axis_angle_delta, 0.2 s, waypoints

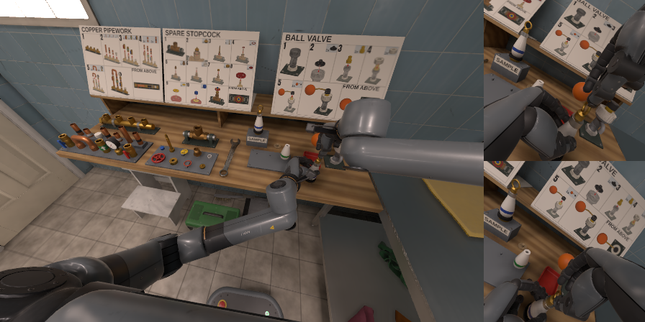R 546 -196 156, 6 -2 -100, 98 -19 7, 18, tips 16 30 123, 25 64 125, 6 63 124, -13 41 63. L 543 -193 71, 36 -85 -38, -92 -39 0, 21, tips 17 -27 124, 25 -63 125, 6 -65 124, -14 -43 57. Camera 128 11 515, 68 9 -73, 13 -99 0

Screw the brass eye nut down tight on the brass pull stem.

right position: -0.2 -0.2 -0.1; rotation: 0.04 0.01 1.00 24.0; gripper: 1.8; thumb: 0.0 0.0 0.0; index: 0.0 0.0 -0.1; middle: 0.0 0.1 0.0; ring: 0.0 -0.1 0.4
left position: 0.1 0.0 -0.4; rotation: 0.61 0.76 0.21 0.4; gripper: 0.6; thumb: 0.2 -2.8 -0.9; index: -0.1 1.6 -0.6; middle: 0.0 1.4 -0.6; ring: 0.0 0.0 0.0
